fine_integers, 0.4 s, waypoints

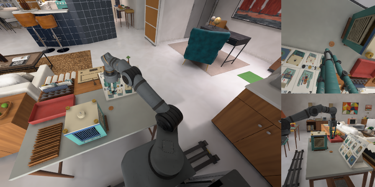R 661 130 234, 1 7 -100, -86 51 3, 31. Base. Camera 13 139 873, 62 -25 -74, -37 -93 0
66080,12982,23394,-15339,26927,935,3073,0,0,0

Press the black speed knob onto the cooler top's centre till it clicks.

59120,25958,26862,-15372,26986,1044,2729,1,2,0
